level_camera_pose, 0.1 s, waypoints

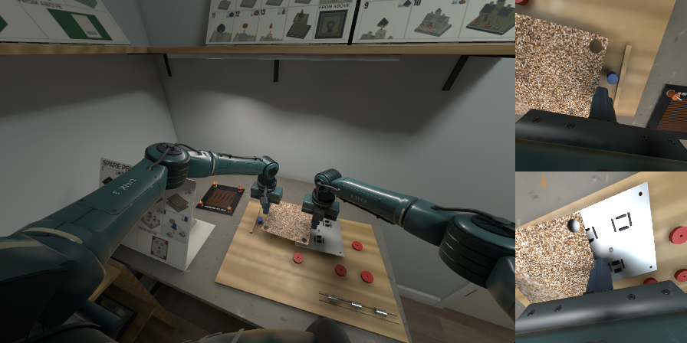R 208 525 402, 0 100 1, 93 1 -38, 0. L 34 525 471, 1 100 -2, -93 2 37, 0. Base. Camera 590, 0 58 82, 100 0 0
R552631350500600501593501462000 L508631368501600498407502537000 B500500500

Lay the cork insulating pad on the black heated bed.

R551631350498600501593503463000 L510631367503600498407504537000 B526558520
